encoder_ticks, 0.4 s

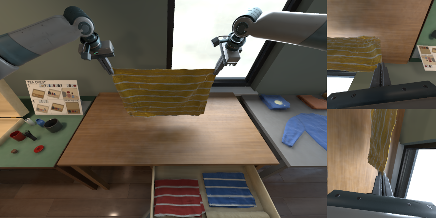R joints 112 43 -105 93 88 -73 -40, 742 -280 1250, 40 1 -92, 92 1 40, 2. L joints 98 44 -82 94 78 -87 59, 741 284 1252, 41 0 -91, -16 98 -7, 2. Torso joints 850. Base. Head 0 45. Camera 138 0 1577, 70 0 -71, 0 -100 0
3327,2539,849,3108,3051,1213,1592,2,3162,2552,1109,3114,2937,1060,2719,2,850,0,0,2048,2049,2561

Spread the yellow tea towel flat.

3272,2501,848,3017,2951,1324,1581,0,3120,2513,1106,3021,2832,1178,2683,5,851,0,0,2048,2049,2559
